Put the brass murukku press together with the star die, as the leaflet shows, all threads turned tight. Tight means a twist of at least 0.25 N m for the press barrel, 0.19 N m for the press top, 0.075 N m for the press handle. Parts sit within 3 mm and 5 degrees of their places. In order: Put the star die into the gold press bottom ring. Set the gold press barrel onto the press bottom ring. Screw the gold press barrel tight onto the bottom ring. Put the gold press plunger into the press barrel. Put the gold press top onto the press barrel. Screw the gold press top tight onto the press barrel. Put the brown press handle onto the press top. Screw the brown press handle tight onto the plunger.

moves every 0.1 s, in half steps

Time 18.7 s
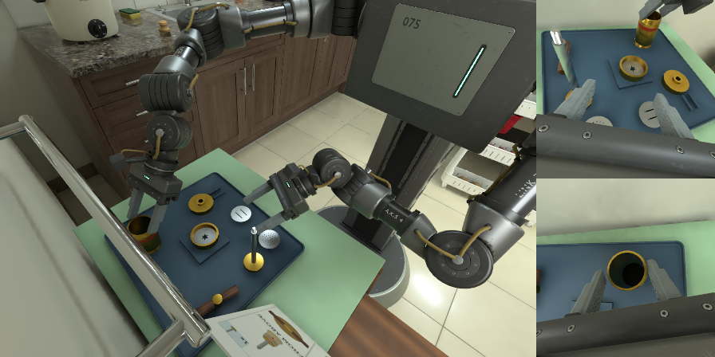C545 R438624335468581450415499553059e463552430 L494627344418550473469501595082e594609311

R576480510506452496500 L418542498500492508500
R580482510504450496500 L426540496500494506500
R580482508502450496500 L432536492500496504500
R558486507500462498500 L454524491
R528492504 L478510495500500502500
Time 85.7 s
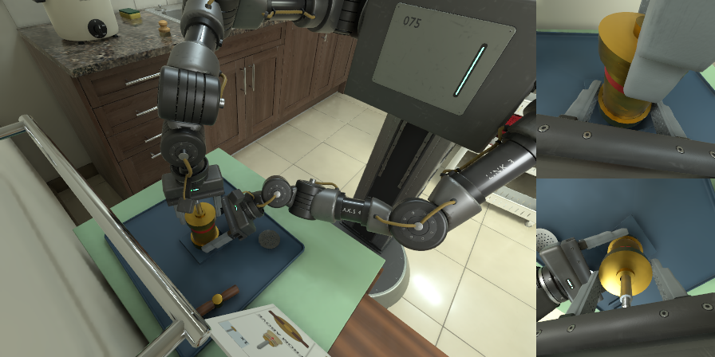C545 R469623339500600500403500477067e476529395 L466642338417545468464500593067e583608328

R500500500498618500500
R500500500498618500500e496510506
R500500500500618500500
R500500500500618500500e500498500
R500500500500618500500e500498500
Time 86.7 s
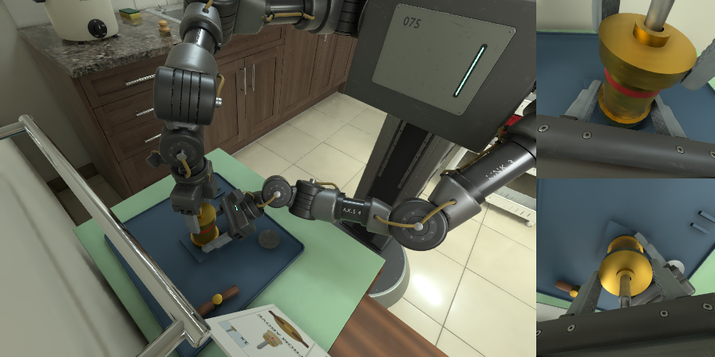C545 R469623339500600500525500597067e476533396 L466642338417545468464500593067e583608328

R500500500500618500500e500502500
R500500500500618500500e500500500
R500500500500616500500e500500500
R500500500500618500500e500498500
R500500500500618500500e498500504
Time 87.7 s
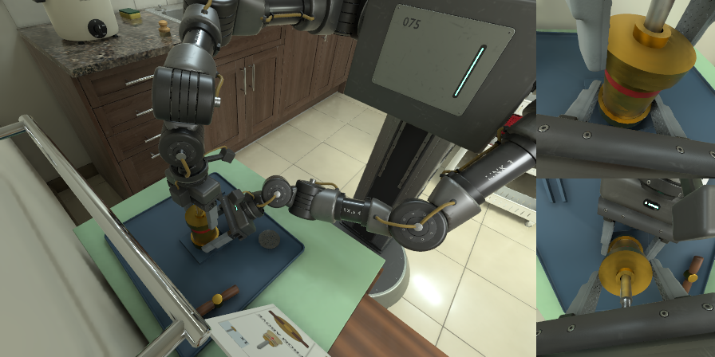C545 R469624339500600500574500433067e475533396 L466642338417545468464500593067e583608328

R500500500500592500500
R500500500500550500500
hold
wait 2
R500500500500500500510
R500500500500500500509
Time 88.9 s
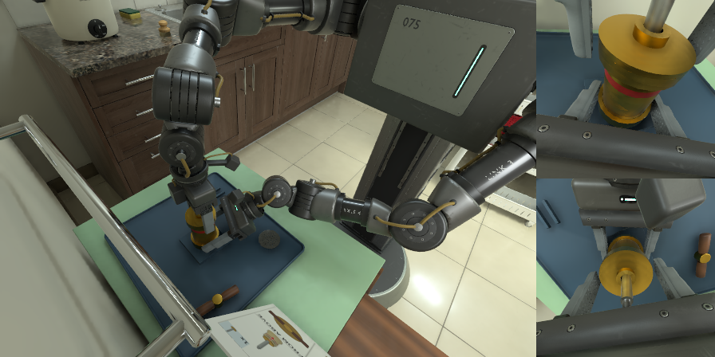C545 R469624339500600500566500425076e475533396 L466642338417545468464500593067e583608328

R500500500500386500500
R498500500500384500500
R500500500500382500500e511470489
R502498500500382502500
R502498500500382502500e506480494
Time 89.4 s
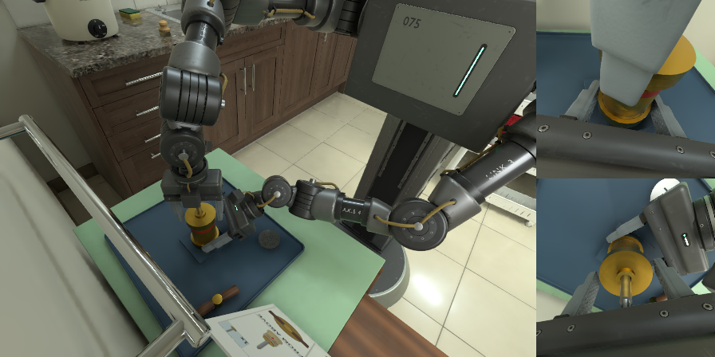C545 R469624339500600500600500506076e477526395 L466642338417545468464500593067e583608328

R500500500500384500500
R500502500500382500500e502500496
R500500500500382500500e500500500
R500500500500382500500e500500500
R500498500500382500500e500500500
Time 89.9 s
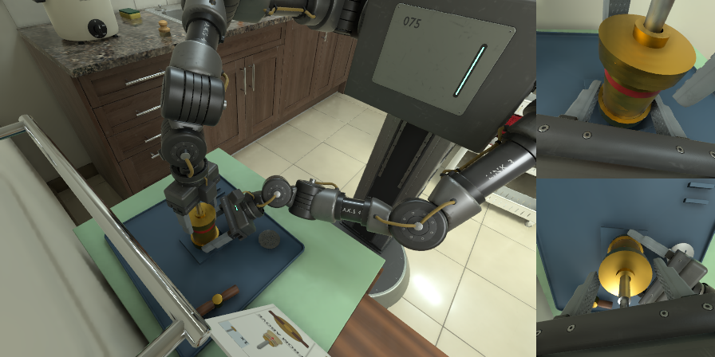C545 R469624339500600500547500588076e478525394 L466642338417545468464500593067e583608328

R500500500500382500500e500504498
R500500500500382500500
R500500500500382500500e502500496
R500498498500382500500e498506502
R500500500500382500500
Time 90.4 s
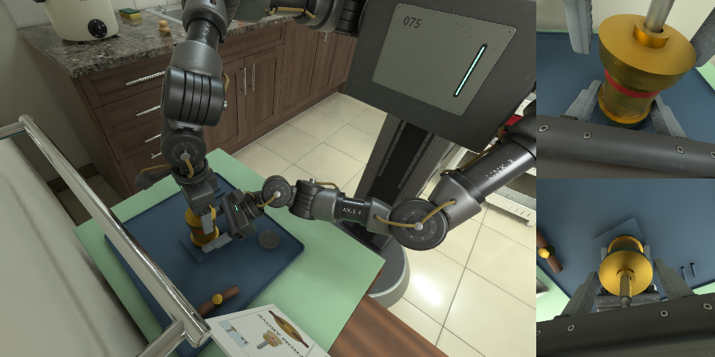C545 R469623339500600500448500586076e478526394 L466642338417545468464500593067e582608328

R500500502500384500500e500494502
R502500500500382500500e498500504
R500500498500382500500
R500500500500382500500e500500500
R500498500500382500500e498504502
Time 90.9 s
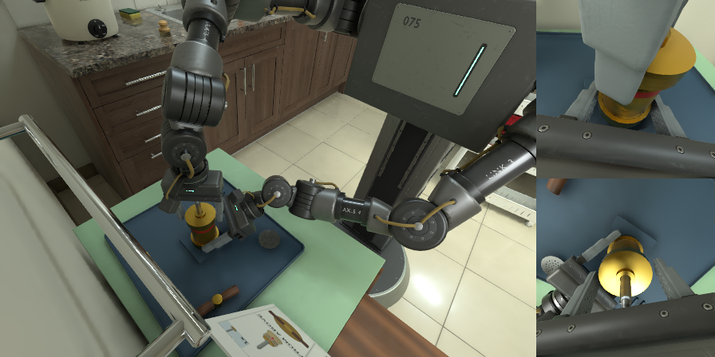C545 R469624339500600500400500490076e478525394 L466642338417545468464500593067e583608328

R500500500500382500500
R500500500500382500500e500500500
R500500500500382500500e498504502
R500500500500382500500
R500500500500382500500
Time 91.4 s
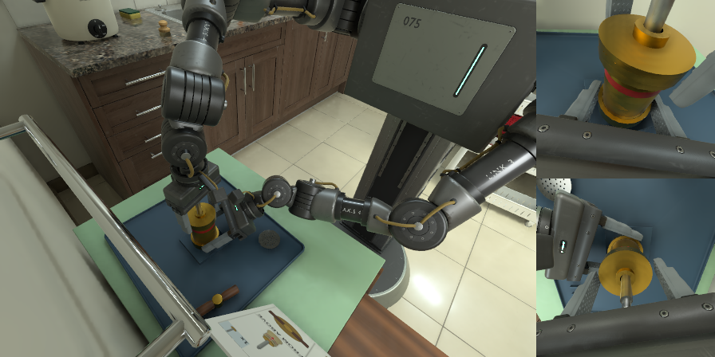C545 R469624339500600500448500415076e478525394 L466642338417545468464500593067e583608328

R502498500500406500500
R500498500500450500500
hold
hold
R500500500500502500480
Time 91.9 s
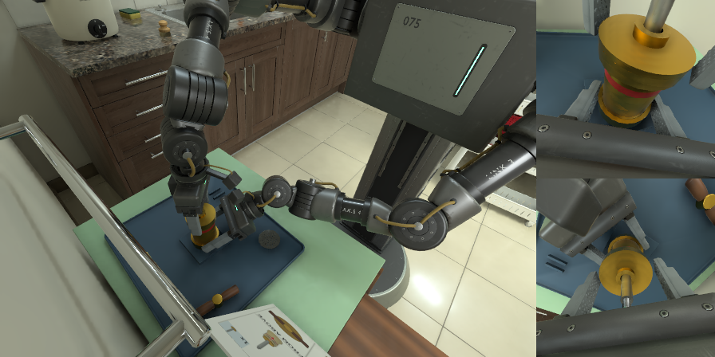C545 R469623339500600500498500400076e479522393 L466642338417545468464500593067e583608328

hold
hold
hold
hold
hold
R500500500500524500500
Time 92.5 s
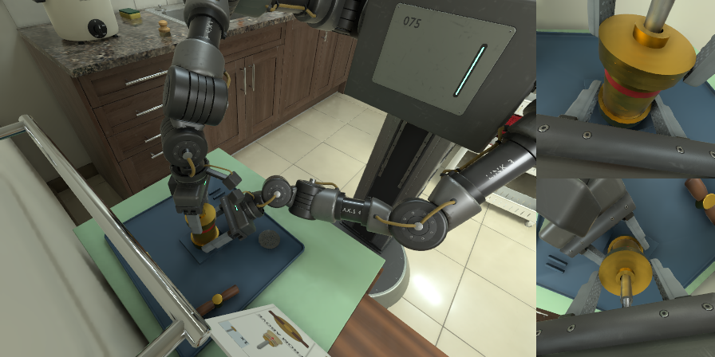C545 R469623339500600500498500400068e479522393 L466642338417545468464500593067e583608328

R500500500500568500500
R500500500500602500500
R500500500500616500500
R500500500500618500500
R500500500500618500500
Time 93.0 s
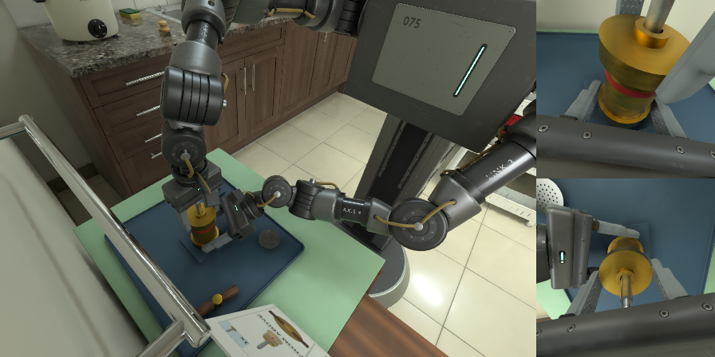C545 R469624339500600500426500432068e477527395 L466642338417545468464500593067e583608328

R500500500500618500500
R500500500500618500500
R500500500500618500500
R500500500498618500500e496516506
R500500500498618500500e498500504
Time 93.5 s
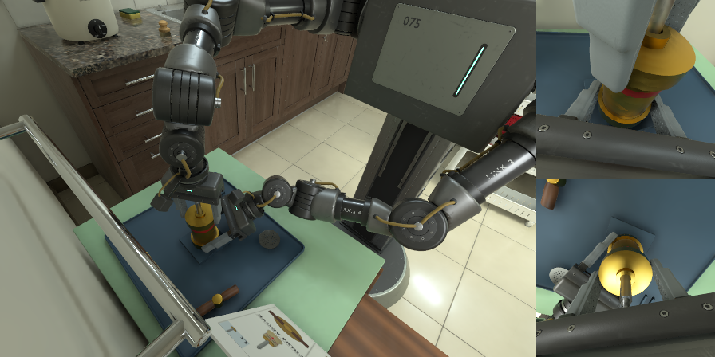C545 R469624339500600500404500529068e475534396 L466642338417545468464500593067e583608328

R500500500500616500500e500498500
R500500500500616500500e500498500
R500500500500618500500e500500500
R500500500500620500500e500500500
R500500500500618500500e500498500
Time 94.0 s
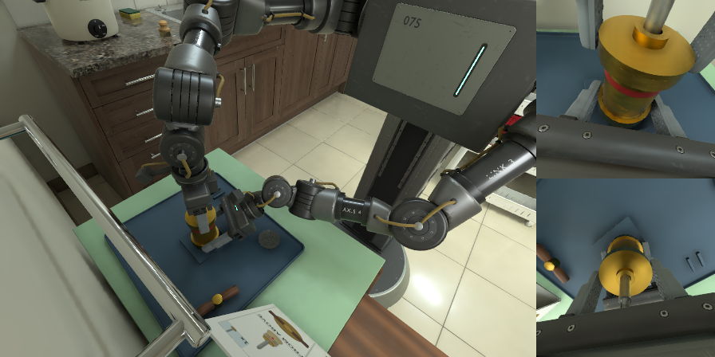C545 R469624339500600500464500593068e475533396 L466642338417545468464500593067e583608328

R500500500500618500500e500502500
R500500500500618500500e500498500
R500500500500618500500e500498500
R500500500500618500500e500502500
R500500500500620500500e500500500
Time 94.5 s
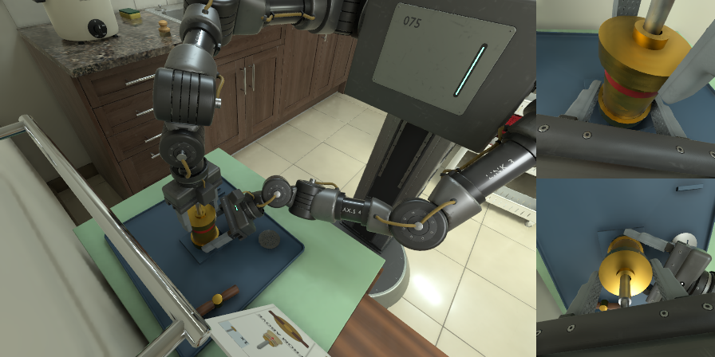C545 R469624339500600500569500572068e475533396 L466642338417545468464500593067e583608328

R500500500500618500500e500500500
R500500500500618500500e502498498
R500500500500618500500e502500498
R500500500500618500500e498500504
R500500500500618500500e500498500
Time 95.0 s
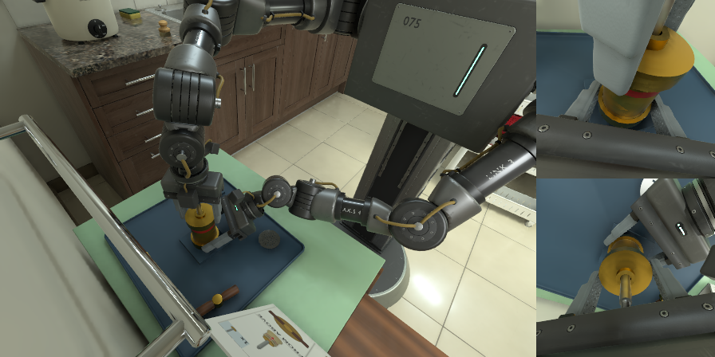C545 R469624339500600500598500478068e475533396 L466642338417545468464500593067e583608328

R500500500500618500500
R500500500500618500500e496512504
R500500500500592500500
R500500500500550500500
R500500500500516500500
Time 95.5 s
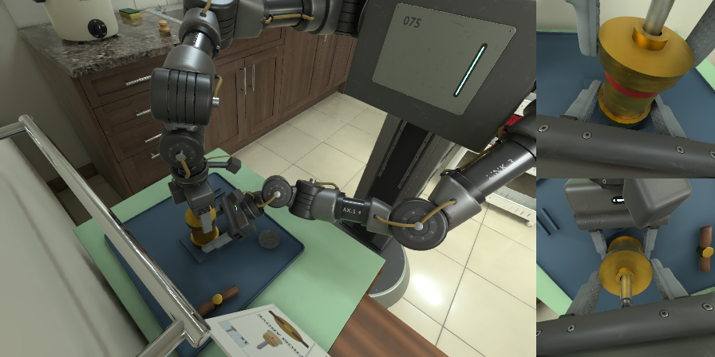C545 R469624339500600500550500413068e475535397 L466642338417545468464500593067e583608328

hold
hold
R500500500500500500510
R500500500500500500508
hold
hold
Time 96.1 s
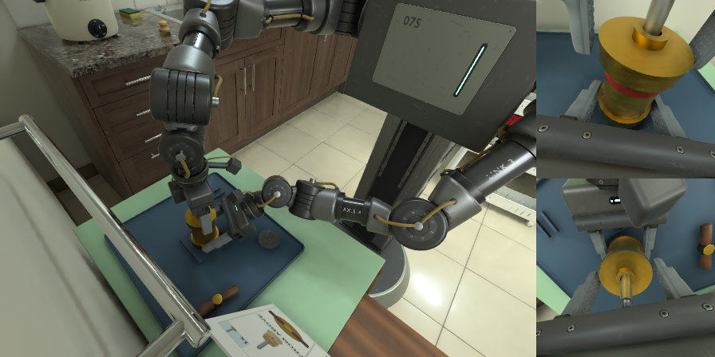C545 R469624339500600500549500413076e475536397 L466642338417545468464500593067e583608328

R500500500500492500500
R500500500500456500500
R502500500500418500500
R502500500500396500500e504474496
R500498500500392500500
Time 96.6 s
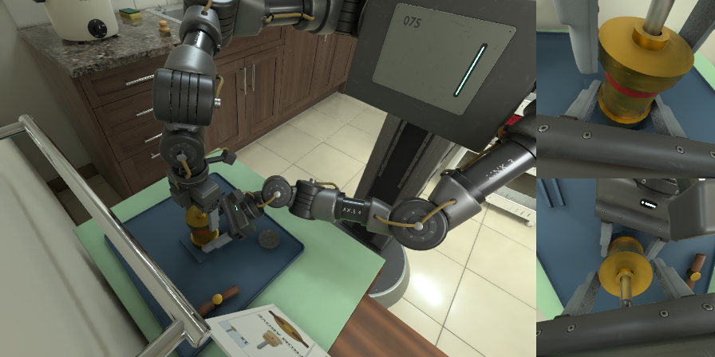C545 R469624339500600500583500444076e475533396 L466642338417545468464500593067e583608328

R500498500500390500500
R500498500500390500500
R500500500500388500500e508474492
R500500500500388500500
R500500500500390500500e506484494
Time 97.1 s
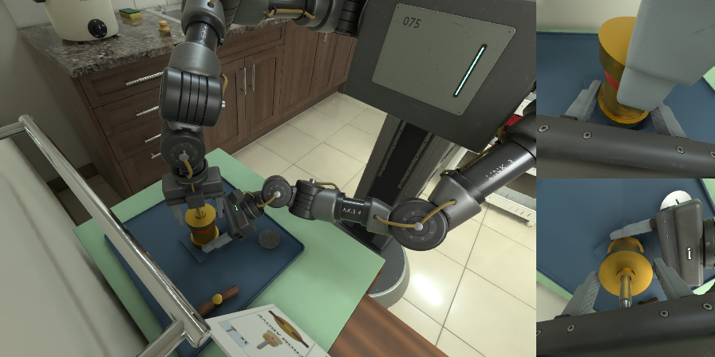C545 R469624339500600500593500537076e477527394 L466642338417545468464500593067e583608328

R500500500500392500500
R500500500500390500500e500500500
R500498500500390500500
R500500500500390500500e500500500
R502500500500390500500e500500500
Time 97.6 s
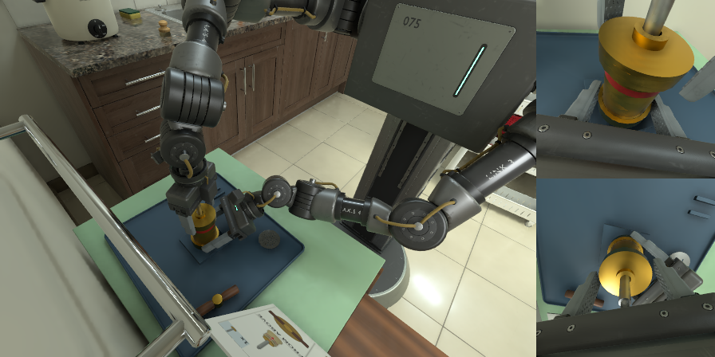C545 R469624340500600500524499597076e478525394 L466642338417545468464500593067e583608328

R500500500500390500500e496506506
R500500500500390500500
R500500500500390500500e498500504
R502498498500390500500
R500500500500390500500e498500504
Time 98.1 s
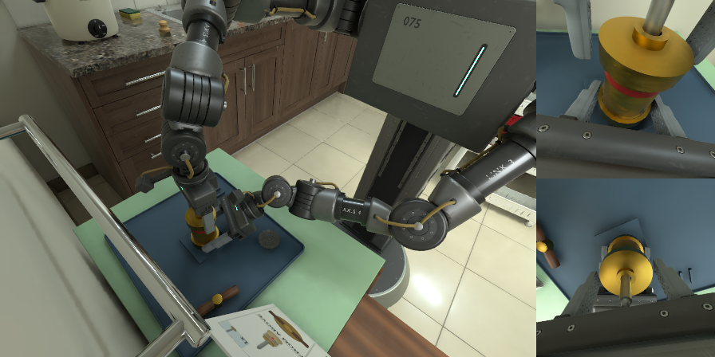C545 R469624339500600500442500581076e478525394 L466642338417545468464500593067e583608328

R500500500500396500500
R500500500500432500500e498500504
R500498500500472500500
hold
R500500500500500500480
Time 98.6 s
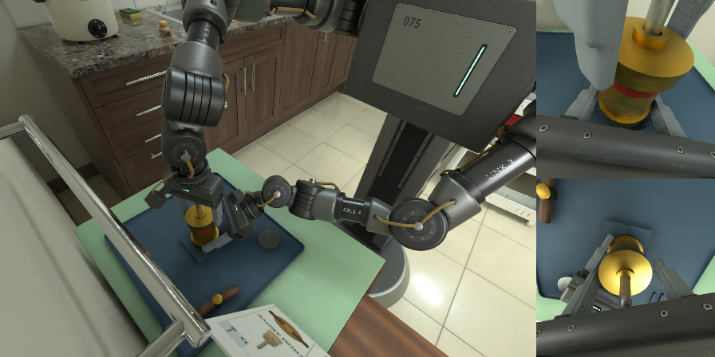C545 R469624340500600500406500535076e478525394 L466642338417545468464500593067e583608328

hold
hold
hold
R500500500500508500500
R500500500500544500500
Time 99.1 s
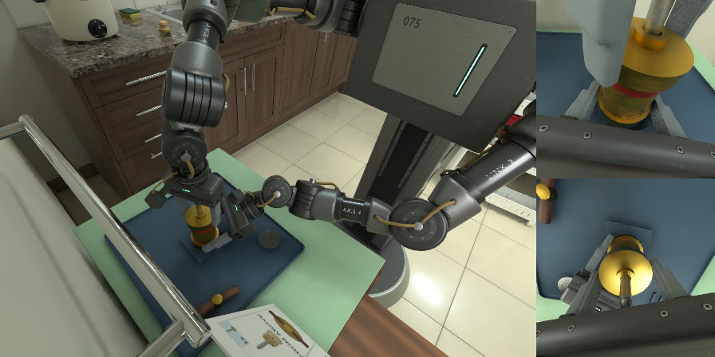C545 R469624340500600500407500536067e478525394 L466642338417545468464500593067e583608328

R500500500500582500500
R500500500500604500500
R500500500500608500500
R500500500500612500500
R500500500500612500500
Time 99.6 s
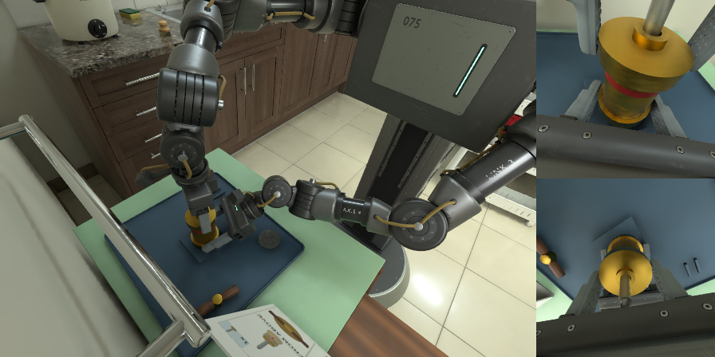C545 R469624339500600500464500593067e476531396 L466642338417545468464500593067e583608328

R500500500500610500500e498512502
R500500500500608500500
R500500500500592502500e500502500
R500500500500574500500e502494498
R500500500500558500500
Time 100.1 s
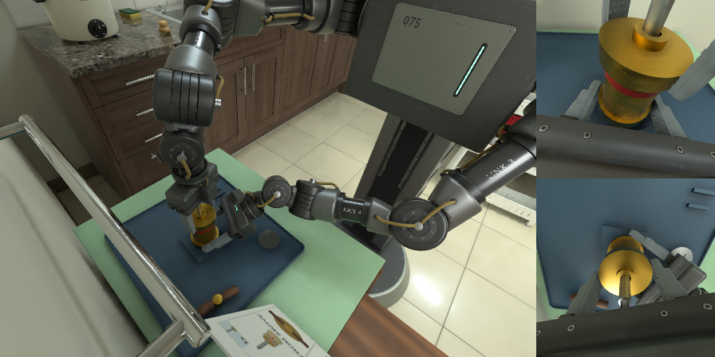C545 R469624339500600500546500589067e476533396 L466642338417545468464500593067e583608328

R500500500500548500500
R500500500500540500500
R500500500500532500500
R500500500500522500500
hold
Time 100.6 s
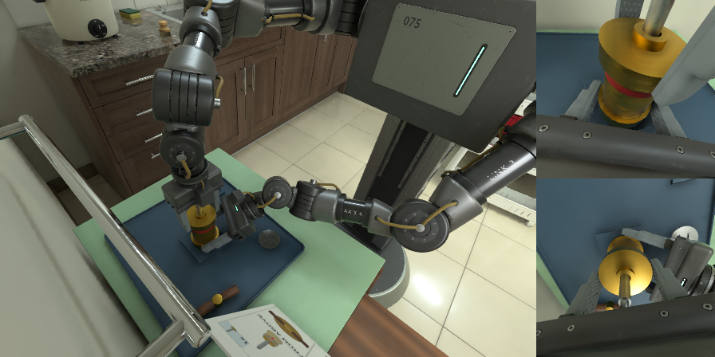C545 R469624339500600500570500572068e475535396 L466642339416545469466500594067e583608327

hold
R500500500500504500514
hold
hold
hold
